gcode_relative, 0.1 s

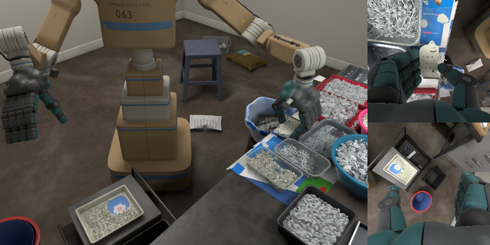R 643 -251 873, 43 22 -88, 89 -26 37, 156, tips 0 -96 181, 43 93 184, 14 93 184, -14 93 184, -43 93 184. L 531 602 781, -6 6 -100, -68 -73 0, 46, tips 0 38 180, 43 -34 184, 14 -34 184, -14 -34 184, -43 -34 184. Camera 1357 188 1457, -78 1 -63, 1 100 0

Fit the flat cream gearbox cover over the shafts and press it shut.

T2 G91 G1 X0.0 Y0.0 Z0.0 A0.0 B0.0 C0.0 S42.0
T2 M100 (thumb) 0.0 -3.0 0.0
T2 M100 (index) 0.0 4.4 0.0
T2 M100 (middle) 0.0 4.4 0.0
T2 M100 (ring) 0.0 4.4 0.0
T2 M100 (little) 0.0 4.4 0.0
